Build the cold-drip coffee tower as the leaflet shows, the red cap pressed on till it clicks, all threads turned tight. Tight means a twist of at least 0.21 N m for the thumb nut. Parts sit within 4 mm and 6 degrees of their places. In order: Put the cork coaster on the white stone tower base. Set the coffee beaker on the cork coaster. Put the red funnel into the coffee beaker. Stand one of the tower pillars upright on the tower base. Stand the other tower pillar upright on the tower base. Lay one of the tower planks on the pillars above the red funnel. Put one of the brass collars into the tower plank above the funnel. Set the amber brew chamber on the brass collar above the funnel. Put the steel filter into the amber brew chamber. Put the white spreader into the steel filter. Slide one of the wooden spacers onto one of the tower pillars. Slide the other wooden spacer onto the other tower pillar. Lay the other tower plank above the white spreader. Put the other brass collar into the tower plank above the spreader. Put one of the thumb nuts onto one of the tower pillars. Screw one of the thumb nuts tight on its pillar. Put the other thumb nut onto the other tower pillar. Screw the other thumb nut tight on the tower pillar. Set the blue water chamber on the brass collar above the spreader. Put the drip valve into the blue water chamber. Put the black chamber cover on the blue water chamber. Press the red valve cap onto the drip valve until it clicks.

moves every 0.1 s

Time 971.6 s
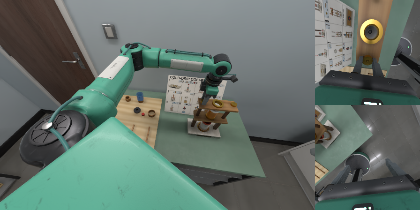C549 R628585266500600500578500438110e648540175 L565611352500600500478500402028e472556369 E538549

L499500499500518499500
L499500499500518499500
L500500500499518500500
L500500500500519500500
L499500499500521500500
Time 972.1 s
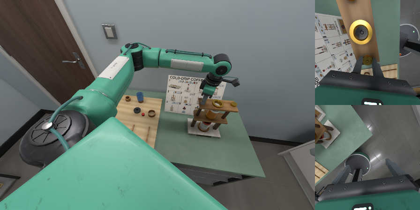C549 R628585266500600500578500438110e648540175 L565612352500600500447500416028e472556369 E538549

L499500499500534499500e501500500
L499500499500548499500
L499500499500554499500
L499500500500556499500e502501500
L499500500500556499500
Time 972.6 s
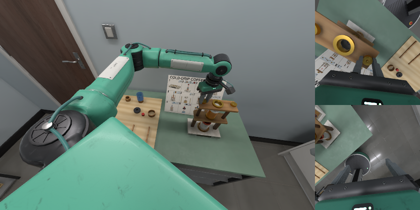C549 R628585266500600500578500438110e648540175 L565612351500600500404499473028e472556369 E538549

L499500500500556499500
L499500499500556498500e500501501
L499500499500555498500
L499500500500556498500
L499500500500556499500e500502501
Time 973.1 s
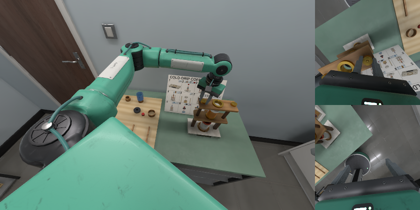C549 R628585266500600500578500438110e648540175 L565611352499600500436500577028e472556369 E538549

L499500499500556499500
L499500499500553499510e500501501
L498500499499533499500
L498500500499512499500
hold
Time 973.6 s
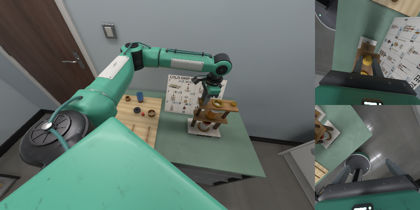C549 R628584266500600500578500438110e648540175 L565611352500600500501500600028e472556369 E538549

hold
hold
L499498500500496500500
L499498499500477500500
L499499499500456500500e502500500
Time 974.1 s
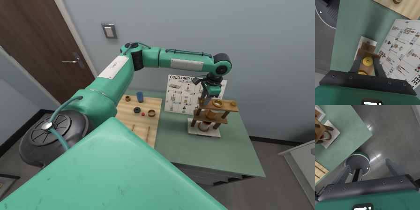C549 R628584266500600500578500438110e648540175 L565611352500600500495500600038e472556369 E538549

L499500500500446500500
L499499500500443500500e502499500
L498499500499444501500
L499499500499444501500
L499500499500444500500e502500500
